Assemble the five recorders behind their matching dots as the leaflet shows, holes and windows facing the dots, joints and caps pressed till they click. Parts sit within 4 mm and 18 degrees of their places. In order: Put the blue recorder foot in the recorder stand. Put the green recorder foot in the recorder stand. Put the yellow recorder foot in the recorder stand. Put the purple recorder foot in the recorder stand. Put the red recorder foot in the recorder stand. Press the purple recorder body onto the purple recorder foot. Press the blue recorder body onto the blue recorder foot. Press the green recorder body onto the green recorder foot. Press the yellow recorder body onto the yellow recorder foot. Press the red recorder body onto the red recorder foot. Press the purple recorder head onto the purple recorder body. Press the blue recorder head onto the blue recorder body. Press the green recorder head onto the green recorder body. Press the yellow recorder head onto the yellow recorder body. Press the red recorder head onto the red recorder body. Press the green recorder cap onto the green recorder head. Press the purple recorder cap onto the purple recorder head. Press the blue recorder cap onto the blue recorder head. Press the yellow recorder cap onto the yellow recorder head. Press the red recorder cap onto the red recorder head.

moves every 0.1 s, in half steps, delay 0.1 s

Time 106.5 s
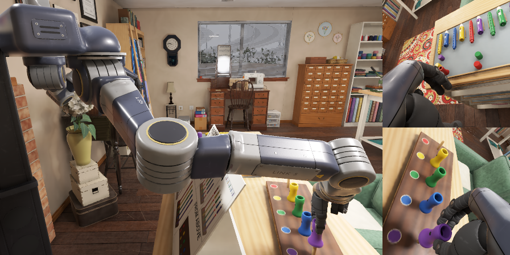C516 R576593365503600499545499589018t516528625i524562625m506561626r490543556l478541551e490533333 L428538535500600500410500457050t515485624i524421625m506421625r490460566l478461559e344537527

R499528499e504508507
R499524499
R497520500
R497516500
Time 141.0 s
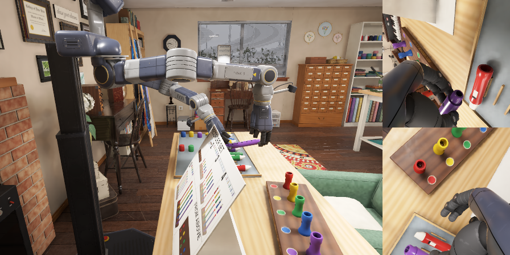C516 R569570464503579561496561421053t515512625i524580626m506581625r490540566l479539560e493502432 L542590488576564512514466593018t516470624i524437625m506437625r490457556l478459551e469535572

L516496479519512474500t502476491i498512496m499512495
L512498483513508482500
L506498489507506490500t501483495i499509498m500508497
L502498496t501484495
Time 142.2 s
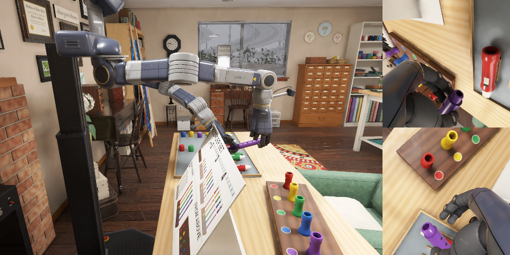C516 R571575470503578563498563422042t515518625i524574626m506576626r490540566l479539560e494505435 L547589483587548514514450586018t515470624i524437626m507437625r490457556l478459551e469532562

R497516517t500505500i500493500m500494500
R496510510t500505500i500493500m500494500
R497504506t500505500i500493500m500494500
Rt500505500i500493500m500494500
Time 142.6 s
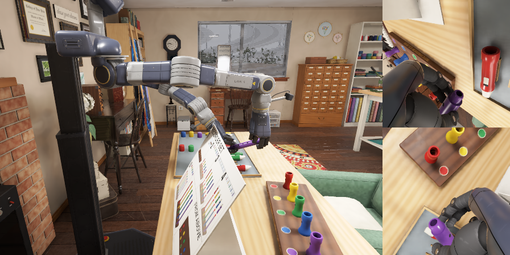C516 R571578473503578562498563422027t515524625i524565626m506567626r490540566l479539560e495508437 L547589483587548514514450586018t515470624i524437626m507437625r490457556l478459551e469532562

R497500503t500506499i500493499m500494499
Rt500503499i500498499m500494499
Rt500501499m500494499
Rt501511497i499493498m500497498r500500499l500500499
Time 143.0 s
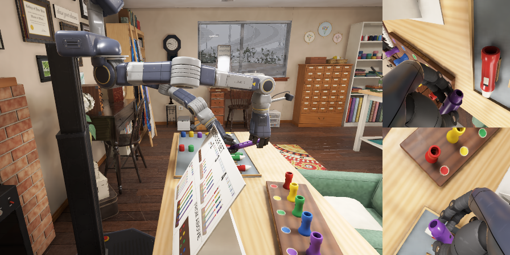C516 R571579473503578562498563422020t515526625i524560626m506561626r490540566l479539560e496508437 L547589483587548514514450586018t516470624i524437626m507437625r490457556l478459551e469532562

Rt502521495i498489497m500493497r500500497l501500497
Rt503528491i497486495m499490495 Lt501488497i499507498m499507498
Rm499489495r500500497l501501497 Lt500496499i500502499m500502499
Rt502526491i497485495m499488495r500500497l501500497 L494498503t500501500i500499500m500499500
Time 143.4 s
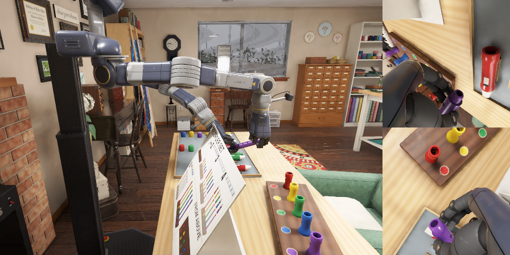C516 R571579473503578562498563422017t515528624i524559626m506561625r490540563l479539557e496508437 L547589483587548514514450586019t516471624i524437626m506437625r490457556l478459551e469532562

Rm500488495r500500497l500500498 Lt500502500i500498500m500498500
Rr500500497l500500498 L494500503t500503500i500497500m500497500
L494500503t500504500i500496500m500496500
R499496501r500501497l500501498 L490500504t500511500i500488500m500489500r500502504l500501502
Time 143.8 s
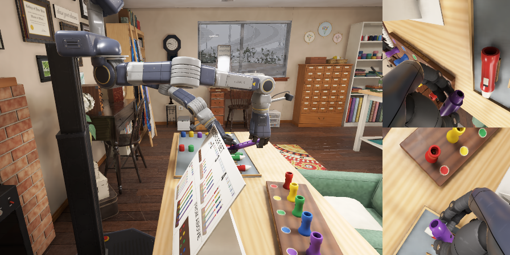C516 R571579473503578562498563422017t515528624i524559626m506561625r490540560l479539554e496508437 L547590483587548514514450586025t515474624i524434626m506434625r490457556l478459551e469532562

R507492499 L474502508t500511500i500487500m500488500l501502505
R517486495 L459504515m500491500r500502507l500501504
R521486493r499501499l500501499 L446498536497492503500r500500504
R517488495 L439486555496484507500r500500503l500500502e497502564
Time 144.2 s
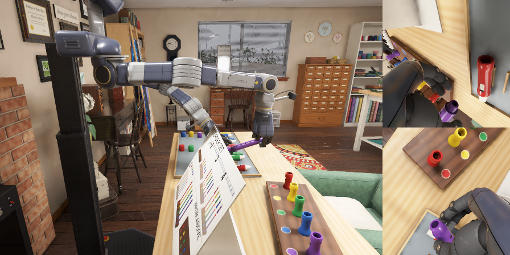C516 R574577472503578563498563422017t514528624i524559626m506561625r490541557l479540552e497508440 L540590485587548514513451586048t515485624i524421626m506422625r490459562l478460556e469534566

R507492499 L445474570494474514500t500501500r500500502
Rt504526491r500501499l500501499 L452466577493464518500r500501503
L456462578490458521500r500500502l500500502
R496498498 L459460578490456521500
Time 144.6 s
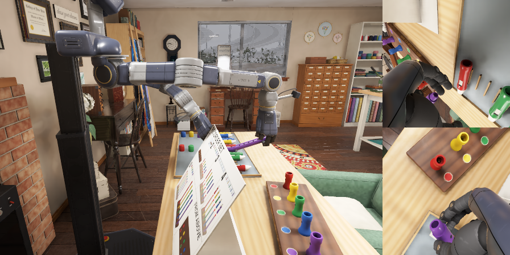C516 R576576471503578563498563422017t515528624i524559626m506561625r490542556l478542551e498509443 L529585501576558529499457590050t515486624i524420626m506421625r490460565l478460557e468534581

L460460580487456521500r500500501e489494549
L462460581485456520500l501500501e486494552
L464460584486458517500e482496553
L464460584486458517500l501501501e478498555
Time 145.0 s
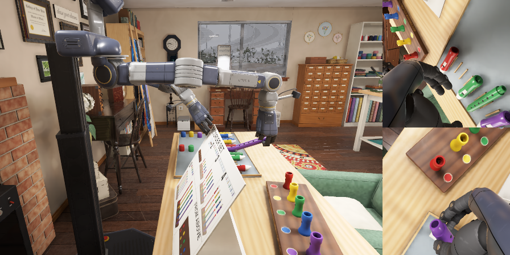C516 R576576471503578562498563422017t515528624i524559626m506561625r490542556l478542551e498509443 L520577519555572543476464590050t515486624i524420626m506421625r490460566l478460559e465534593

L463458586483456517500e473500556
L463458583481456515500e469502557
L464460584480458514500e463504557
L463460586480458511500
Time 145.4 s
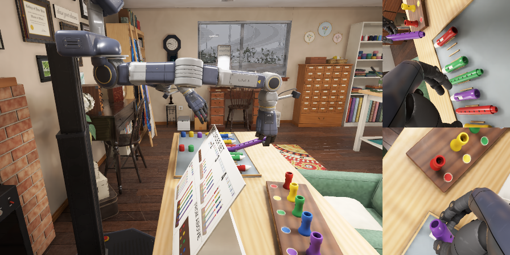C516 R576576471503578562498563422017t515528624i524559626m506561625r490542556l478542551e498509443 L512569538532583546452473583050t515486624i524420626m506421625r490460566l479461560e459534606

L461460587480458511500
L464458587479458509500
L464460587477458508500
L461460587477458505500e442510547
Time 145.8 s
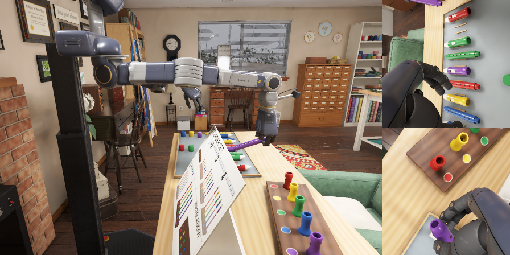C516 R576576471503578562498563422017t515528624i524559626m506561625r490542556l478542551e498509443 L504560556512592538429481568050t515486624i524420626m506421625r490460566l479461560e449537618

L461460587479458504500e440508544
L463460588477458502500e437510538
L461460587476458501500
L461462587477458500500
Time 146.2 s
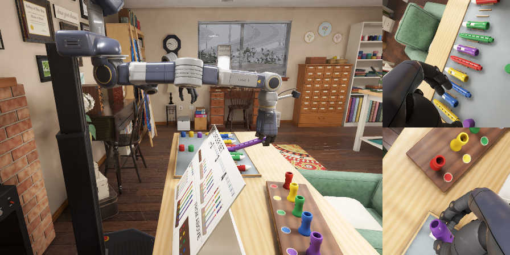C516 R576576471503578562498563422017t515528624i524559626m506561625r490542556l478542551e498509443 L495552575501597523411490545050t515486624i524420626m506421625r490460566l479461560e435540628

L461462587479458498500
L460462585479460495500
L463464577482464495500e440502519
L467468570486470497500e437480527
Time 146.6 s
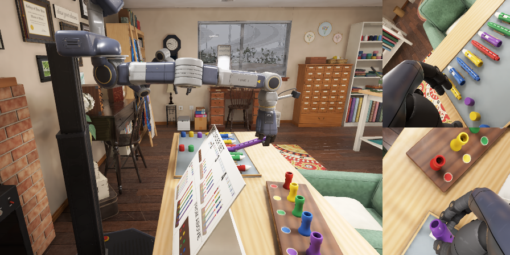C516 R576576471503578562498563422017t515528624i524559626m506561625r490542556l478542551e498509443 L487544593499600505401498516050t515486624i524420626m506421625r490460566l479461560e420544633

L475476555492484497500e450480520
L481482538e473488509
L490490518
L497496506
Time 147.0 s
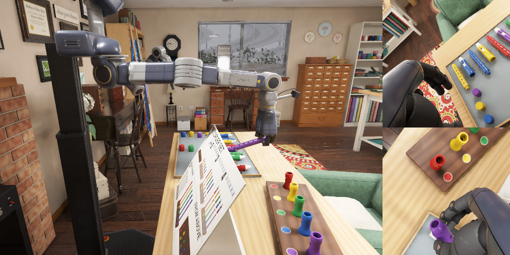C516 R576576471503578562498562422017t515528624i524559626m506561625r490542556l478542551e498509443 L482539604500600500400500506050t515486624i524420626m506421625r490460566l479461560e409541637

hold
hold
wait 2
R496498498 L496500498
hold
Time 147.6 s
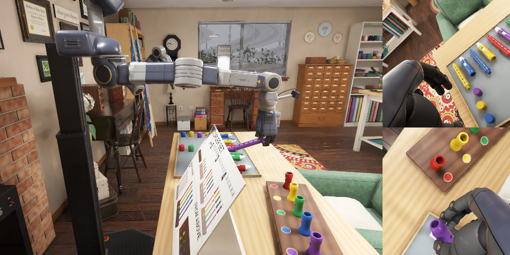C516 R576576471503578562498562422017t515528624i524559626m506561625r490542556l478542551e498509443 L483539604500600500400500506050t515486624i524420626m506421625r490460566l479461560e409541637

hold
L499500499
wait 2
R496494498 L497496500
R496482498e501484504 L497484500e503484500
R497468500e501468504 L497468500e503466500
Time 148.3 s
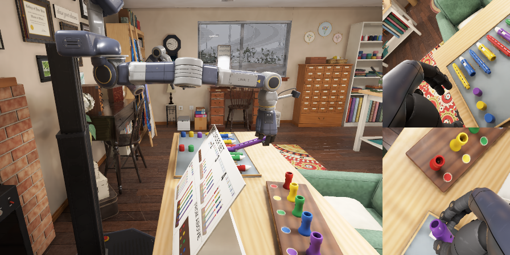C516 R576575471503578562498562422017t515528624i524559626m506561625r490542556l478542551e498509443 L483539604500600500400500506050t515486624i524420626m506421625r490460566l479461560e409541637

R497454500e503460506 L496454498e504456502
R497450500e501460504 L496452498e507454502
R497452500e501462504 L499454499e507456502
R497458500e501464504 L499460499e506460500
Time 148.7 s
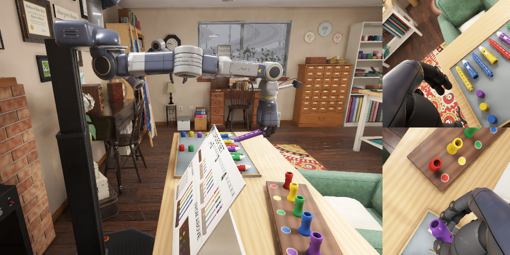C516 R576566471503578562498562422017t515528624i524559626m506561625r490542556l478542551e498500443 L482529604500600500400500506050t515486624i524420626m506421625r490460566l479461560e409532637

R497466500e503466506 L497466500e501466499
R497466500e503468506 L497466500e501466499
R497464500e501468504 L497464500e501464499
R496460498e501464504 L497460500e503460500
